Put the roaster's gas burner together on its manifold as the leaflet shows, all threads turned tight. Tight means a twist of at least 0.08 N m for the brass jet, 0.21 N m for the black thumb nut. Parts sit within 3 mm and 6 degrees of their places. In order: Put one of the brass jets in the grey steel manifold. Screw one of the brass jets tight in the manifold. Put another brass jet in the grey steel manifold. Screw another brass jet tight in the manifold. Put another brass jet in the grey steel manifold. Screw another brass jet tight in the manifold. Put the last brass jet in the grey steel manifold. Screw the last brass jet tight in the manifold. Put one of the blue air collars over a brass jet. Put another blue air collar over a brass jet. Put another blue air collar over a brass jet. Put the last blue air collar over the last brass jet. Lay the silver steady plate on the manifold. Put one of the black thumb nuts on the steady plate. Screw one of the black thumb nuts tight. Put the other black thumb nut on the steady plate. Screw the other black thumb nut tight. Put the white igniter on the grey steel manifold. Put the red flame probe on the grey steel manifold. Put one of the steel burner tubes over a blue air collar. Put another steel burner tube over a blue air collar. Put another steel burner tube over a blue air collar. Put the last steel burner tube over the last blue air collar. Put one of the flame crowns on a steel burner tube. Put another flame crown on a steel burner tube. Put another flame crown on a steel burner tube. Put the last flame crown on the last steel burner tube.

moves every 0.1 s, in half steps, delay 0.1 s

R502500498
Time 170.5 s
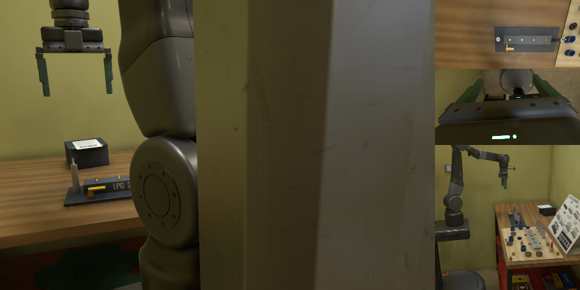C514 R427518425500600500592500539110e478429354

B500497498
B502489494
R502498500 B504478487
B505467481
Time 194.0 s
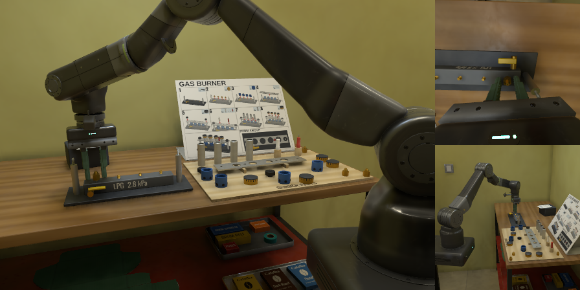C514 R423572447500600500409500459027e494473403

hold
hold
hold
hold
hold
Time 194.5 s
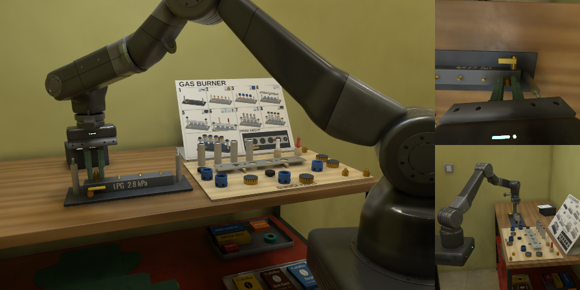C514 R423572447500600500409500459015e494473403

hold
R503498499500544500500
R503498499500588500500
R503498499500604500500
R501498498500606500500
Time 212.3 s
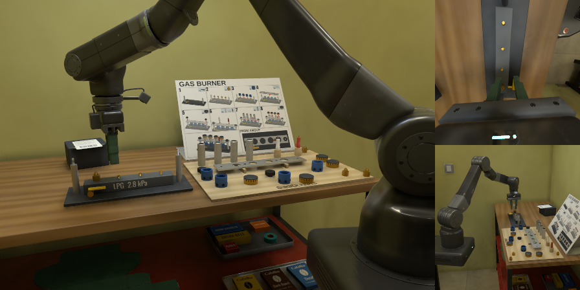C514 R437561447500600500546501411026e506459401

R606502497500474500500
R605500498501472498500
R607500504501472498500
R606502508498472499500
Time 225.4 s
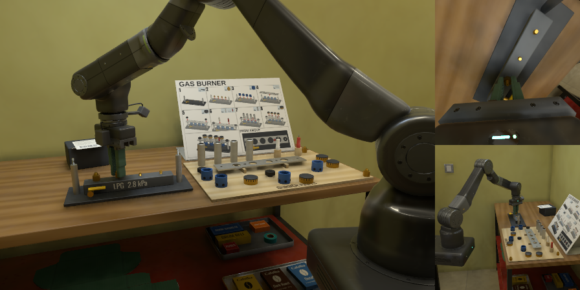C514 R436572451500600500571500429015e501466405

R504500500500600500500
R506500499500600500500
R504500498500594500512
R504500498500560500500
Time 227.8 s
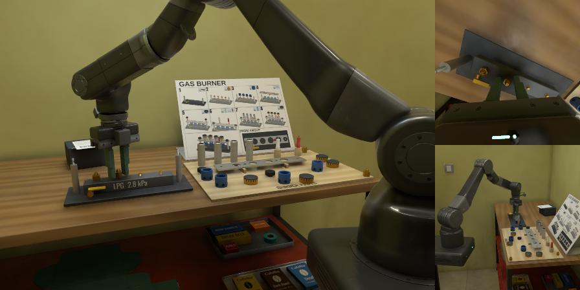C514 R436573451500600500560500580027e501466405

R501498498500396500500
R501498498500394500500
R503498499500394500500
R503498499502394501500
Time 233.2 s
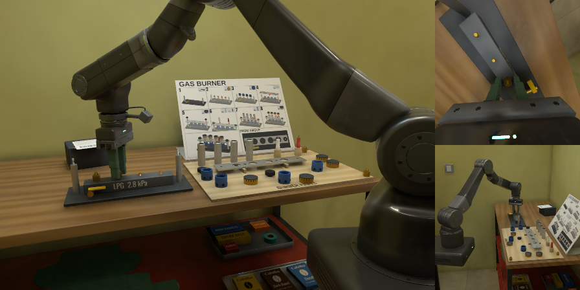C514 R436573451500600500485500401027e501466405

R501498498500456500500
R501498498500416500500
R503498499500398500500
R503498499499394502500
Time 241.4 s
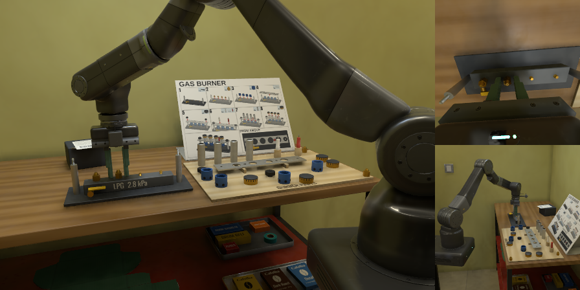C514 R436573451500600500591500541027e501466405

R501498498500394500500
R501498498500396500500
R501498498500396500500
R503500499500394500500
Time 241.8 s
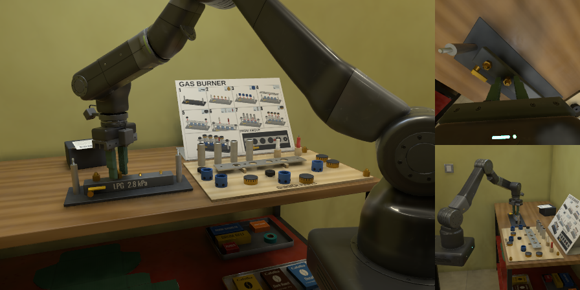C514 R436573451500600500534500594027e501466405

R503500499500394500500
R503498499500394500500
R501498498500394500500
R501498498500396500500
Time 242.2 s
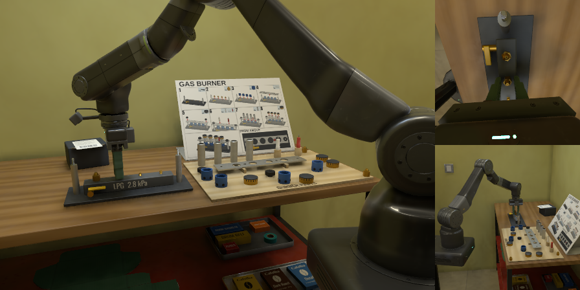C514 R436573451500600500455500589027e501466405

R501498498502396501500
R503498499502394501500
R503498499500394500500
R503498499500394500500
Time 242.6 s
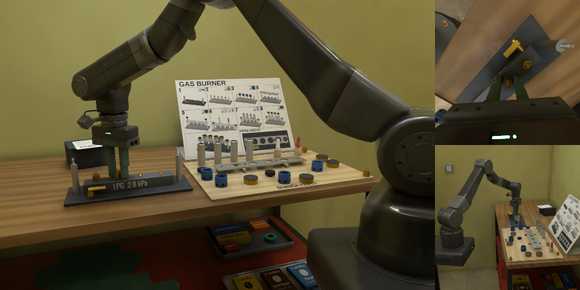C514 R436573451500600500405500530027e501466405

R501498498500402500500
R501498498500440500500
R501498498500480500500
R503498499
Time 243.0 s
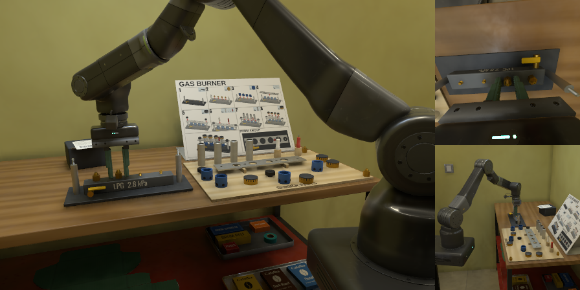C514 R436573451500600500406500465027e501466405

R503498499500500500482
hold
hold
hold
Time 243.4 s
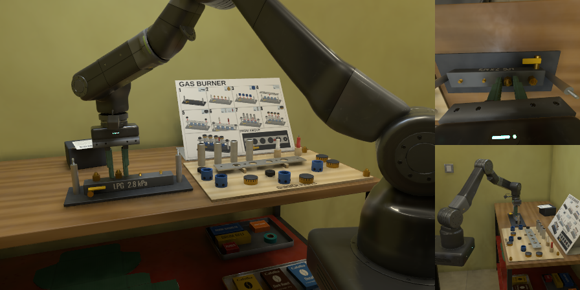C514 R436573451500600500407500464016e501466405

R503498499
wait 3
R503498499500544500500
R503498499500588500500
R503498499500602500500
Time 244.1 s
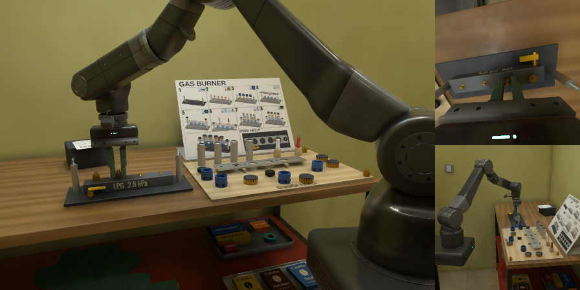C514 R436573451500600500401500486015e501466405

R503498499500602500500
R503498499500602500500
R503498499500604500500
R503498499500604500500
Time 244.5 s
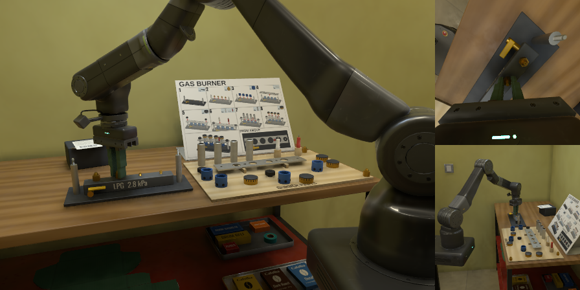C514 R436573451500600500420500560015e501466405

R503498499500604500500
R503498499500604500500
R503498499500602500500
R503498499500602500500
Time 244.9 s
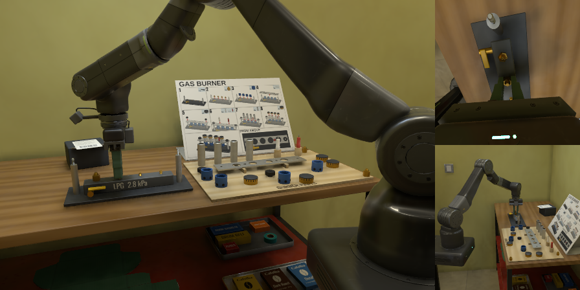C514 R436573451500600500486500599015e501466405

R503498499500604500500
R504498498500604500500
R504498498500602500500
R504498498500602500500
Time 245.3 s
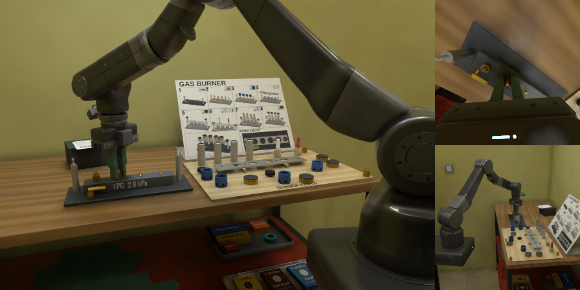C514 R436573451500600500568500573015e501466405

R504498498500604500500
R504498498500604500500
R504498498500604500500
R504498498500604500500
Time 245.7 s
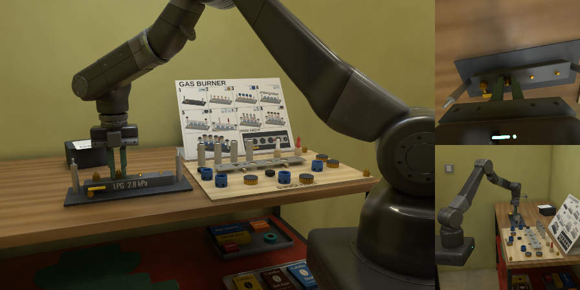C514 R436573451500600500599500513015e501466405

R504498498500602500500
R504498498500602500500
R504498498500598500500
R503498499500574500500
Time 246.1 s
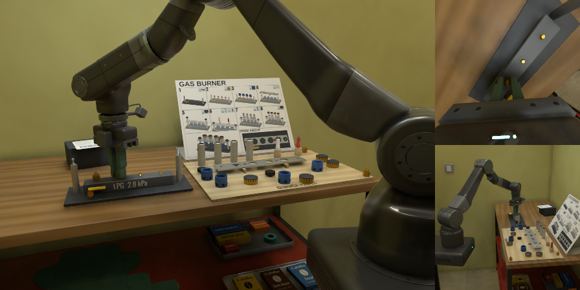C514 R436573451500600500580500440015e501466405

R503498499500550500500
R503498499500538500500
R503498499500536500500
R503498499500536500500
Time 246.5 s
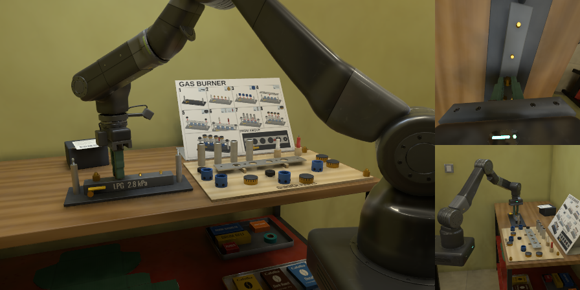C514 R436573451500600500549500413016e501466405

R501498498500534500500
R501498498500522500500
R501498498
hold
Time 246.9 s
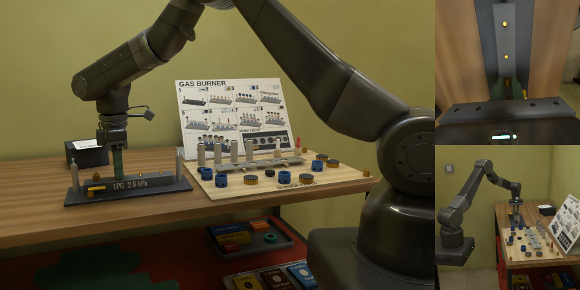C514 R436573451500600500535500406016e501466405

hold
R501498498500502500510
hold
hold
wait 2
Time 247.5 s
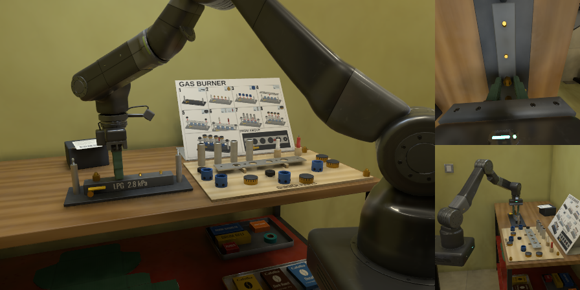C514 R436573451501600500534500406026e500466405

hold
R504478500
R510456504502498501500
R522448514501492503500
R538452526500486500500
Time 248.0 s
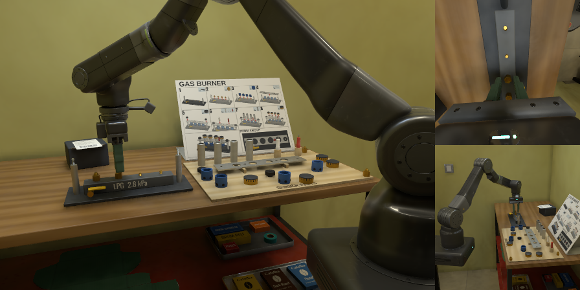C514 R438566453500600501536501407026e504462405

R557462541500478500500
R573474553500472500500
R582486561500468500500
R585494564500466500500
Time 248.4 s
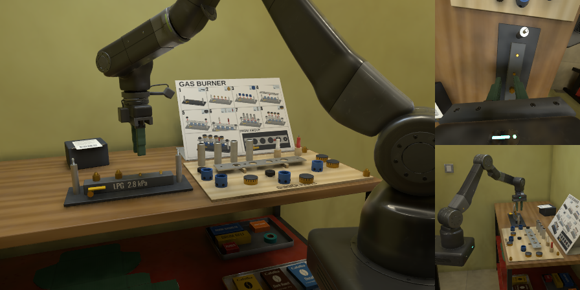C514 R450560462500600500551501414026e511457408

R585496564500466500500
R585496564501466498500
R585496564501466498500
R587496565500466500500
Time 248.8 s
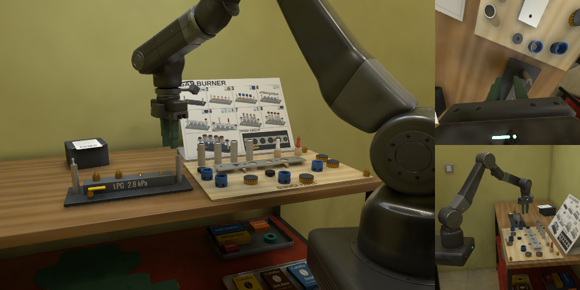C514 R469560477500600500572501431026e520454415

R587496565500466500500
R586496562501466498500
R586496562501466498500
R585496564502466501503
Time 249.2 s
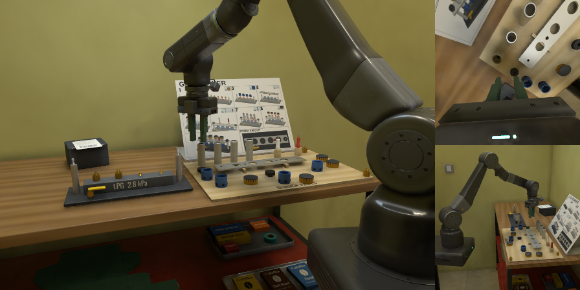C514 R488559491500600500588500452026e528453422

R585496564502466501500
R586496562501466498500
R586496562501466498500
R587496560500466500500
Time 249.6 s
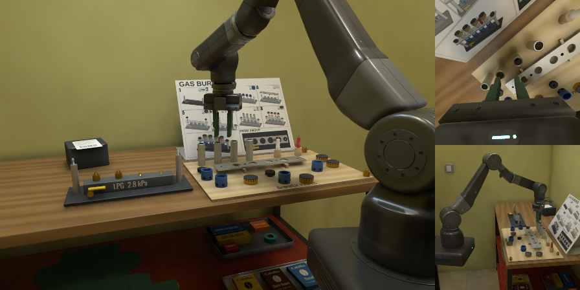C514 R506559505499600500597501476029e536453430

R590496560500466500500
R591496558501466498500
R589496557501466498500
R592496553500466500500
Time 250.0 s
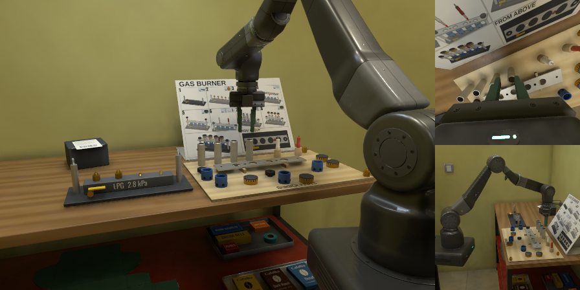C514 R526558519499600500600501502029e544456438

R594496550500466500500
R596498547503466499500
R599498542503466499500
R601498536500466500500
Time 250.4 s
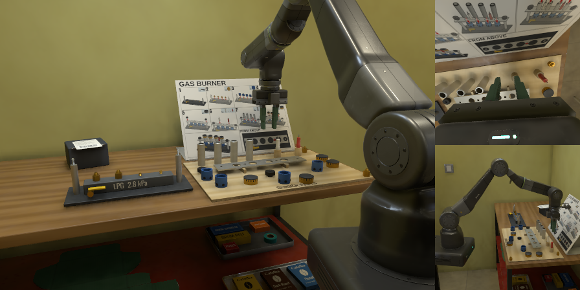C514 R546558530499600500596501528029e554460445

R600502528500466500500
R598508522501468498500
R586518514501472498500
R572532510500476500500
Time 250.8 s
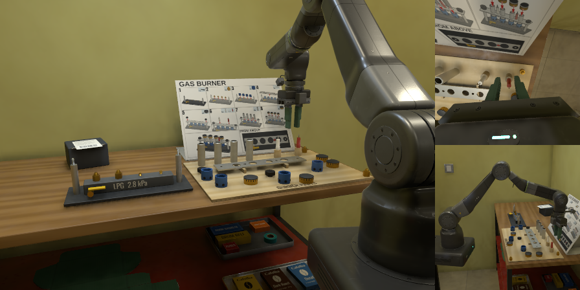C514 R568559536499600500586501551029e564463451

R552546507500482500500
R533552504501490498500
R516546501501496498500
R506532499
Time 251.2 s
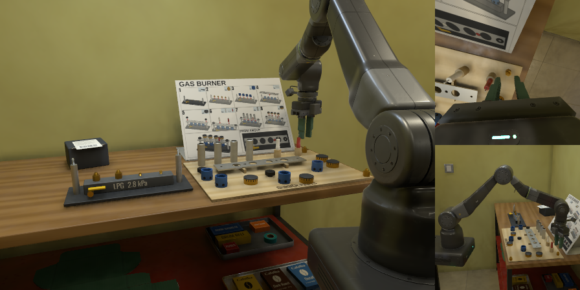C514 R578570538499600500579501561029e569468456

R499516497
hold
hold
hold
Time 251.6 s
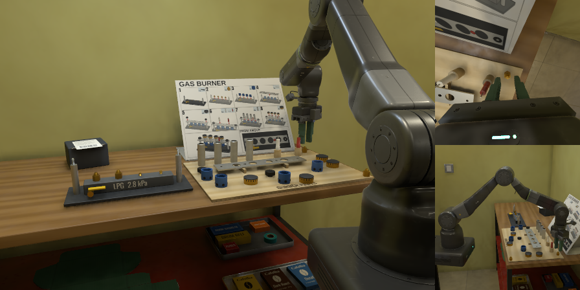C514 R578573538500600500579500561029e569469457

hold
hold
hold
R499498497
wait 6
R498506499500504500500
R498514499500510500500
R501524498500512500500
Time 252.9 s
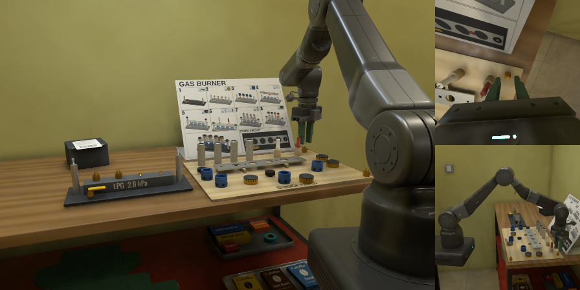C514 R578574538500600500581500559029e569470457

R501530498500510500500
R501528498500506500500
R499520497
R499510497
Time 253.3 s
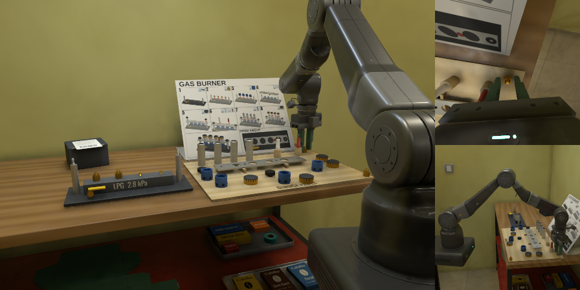C514 R578580538500600500584501554029e569473460

R500502500
hold
R501498498502500501480
hold
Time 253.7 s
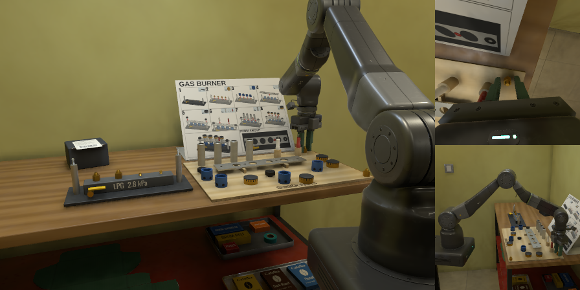C514 R578581538500600500584501554029e569473460

hold
hold
hold
hold
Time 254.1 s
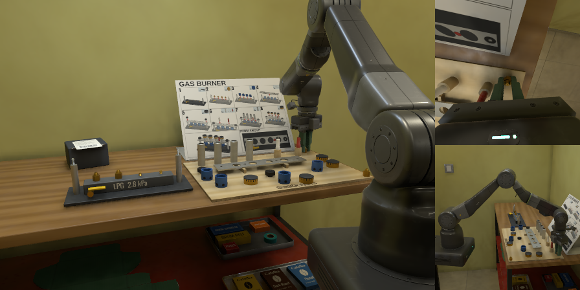C514 R578581538499600500584501554015e569473460

hold
R499498497500500500494
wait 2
R500498500
R500494500
R501476498
R501452498
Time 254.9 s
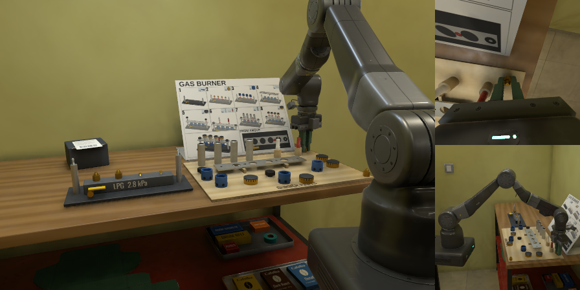C514 R578580538499600500584501554015e569473460

R499428497
R496416495
R483420489498494499500
R469436482498488499500
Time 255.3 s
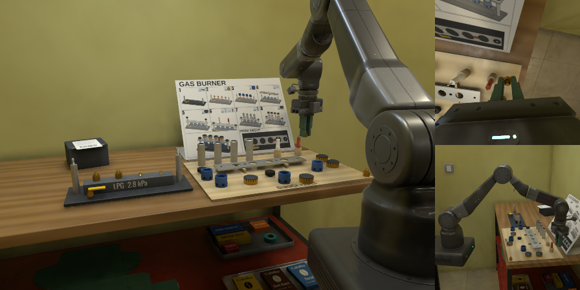C514 R577565538499600500584500554015e569467455

R447454471500482500500
R427468458500476500500
R412482451500472500500
R406492447500470500500
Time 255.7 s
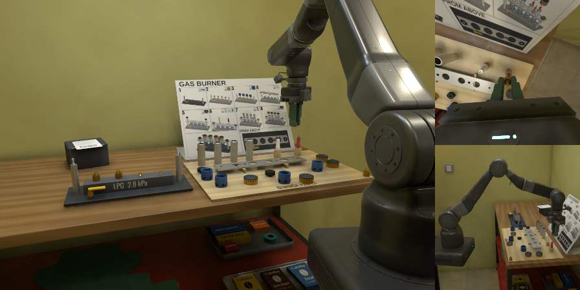C514 R564556531500600500574500567015e564459447

R404498446500468500500
R403498448500468500500
R403496448500468500500
R404498446499466502500
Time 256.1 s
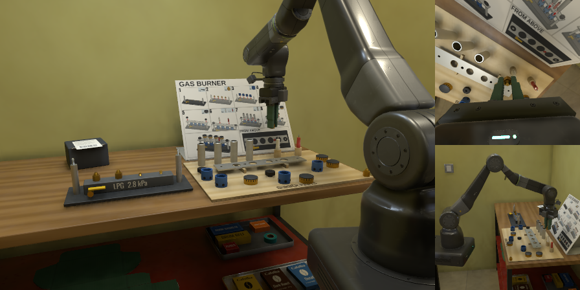C514 R543555519500600500556500583015e555453439

R404498446499468502500
R405498444500468500500
R405496444500468500500
R408496444499468502500
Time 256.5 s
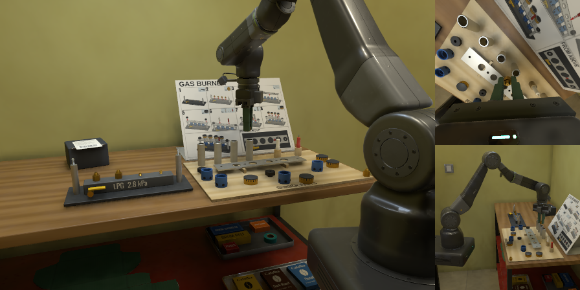C514 R521555508501600500534500594015e546451431

R408496444499468502500
R407498441501468503500
R408498439502468501500
R411498439500468500500
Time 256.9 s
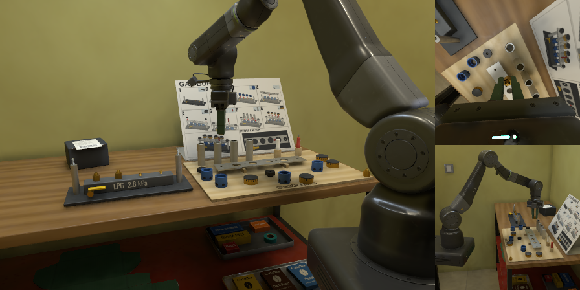C514 R498555494500600501507499600015e535449422

R412498437499468502500
R413496435499468502500
R415496432500468500500
R415498429500466500500
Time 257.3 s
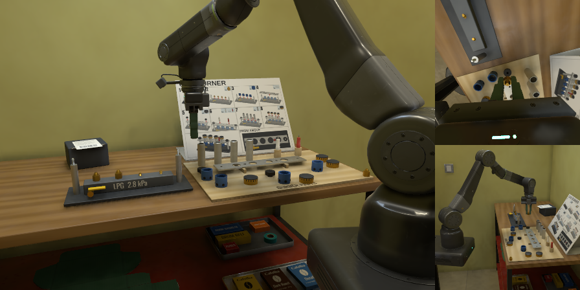C514 R480555481500600500485500599015e529450417

R416498430499468502500
R418496431499468502500
R422500432500470500500
R426508437500472500500
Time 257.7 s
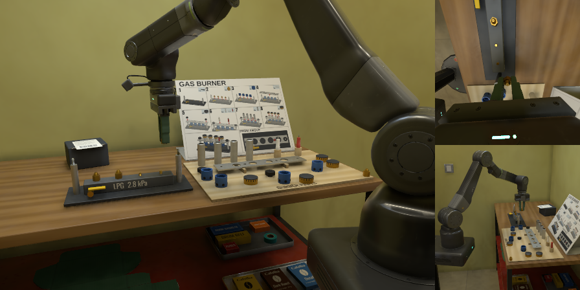C514 R461555466500600500461500592015e521451410

R441520448499476502500
R455528462499482502500
R476532478499490502500
R492528490
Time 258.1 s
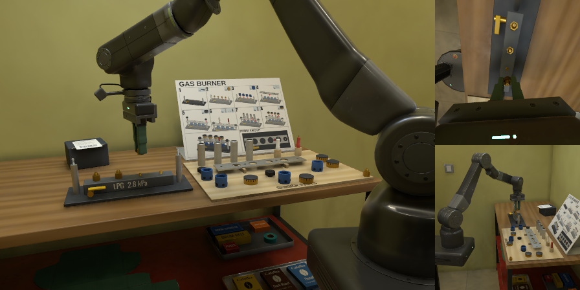C514 R449561456500600500446500584015e512456405

R499516497
R501504498502500501500
hold
hold
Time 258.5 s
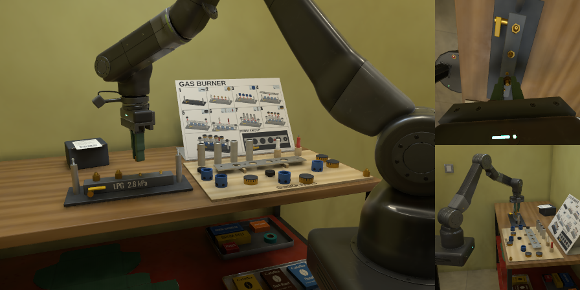C514 R449563455500600500446500584015e511457406

hold
hold
R503498499
R504498500
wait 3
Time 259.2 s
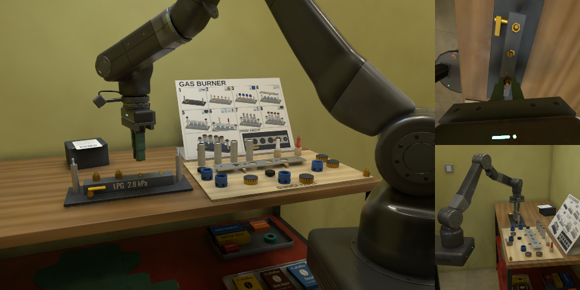C514 R449563456500600500446500584015e511456406

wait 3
R501514498
R499530497
R499536497
R501532498
R503524499
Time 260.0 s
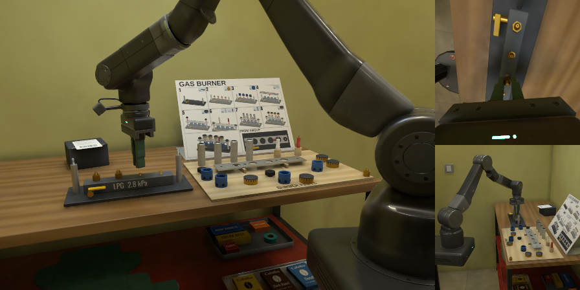C514 R448568455500600500446500584015e509459406

R503516499
hold
R501502498
hold
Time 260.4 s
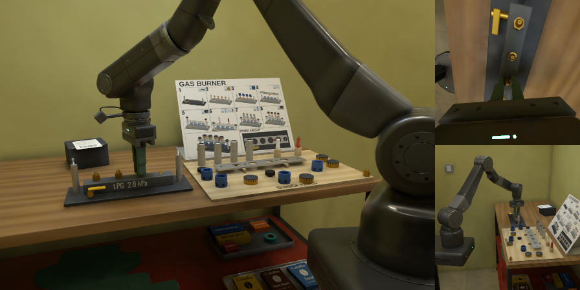C514 R449572455500600500446500584015e508460407

hold
R501502498500542500500
R501502498500586500500
R501502498500602500500
R500502500500604500500
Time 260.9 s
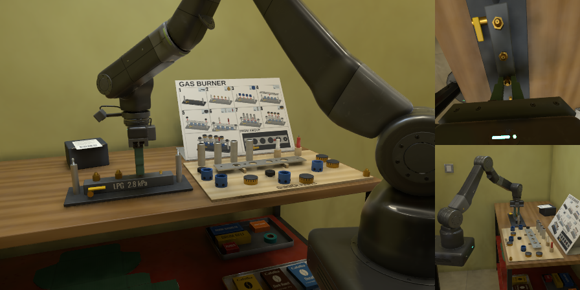C514 R449572455500600500484500599015e508460407

R500502500500604500500
R500502500500604500500
R500502500500604500500
R500502500500604500500
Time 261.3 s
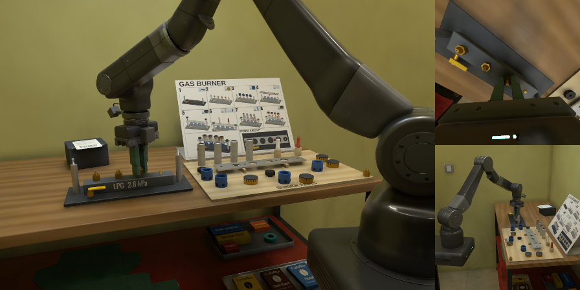C514 R449572455500600500559500581015e507460407

R500502500500604500500
R500502500500604500500
R500502500499604502500
R502502501499604502500
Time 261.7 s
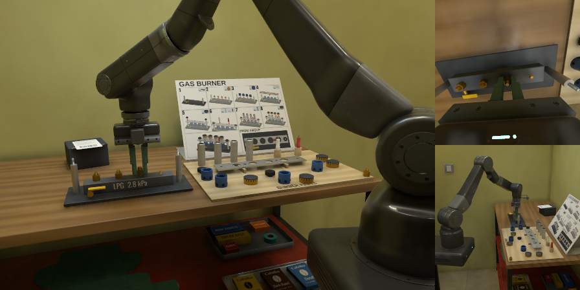C514 R449572455500600500600500506015e507460407

R502502501500604500500
R502502501500604500500
R503502499502604501500
R503502499502604501500
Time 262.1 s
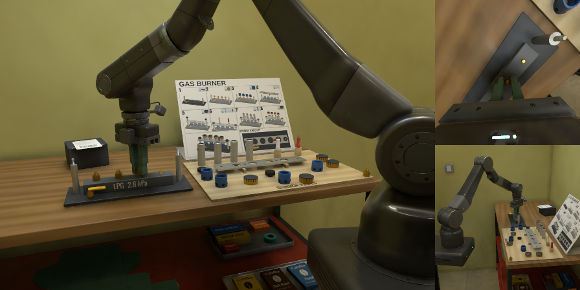C514 R449573455500600500581500442015e507460407

R503502499500604500500
R503502499500604500500
R503502499500604500500
R503502499500598500512
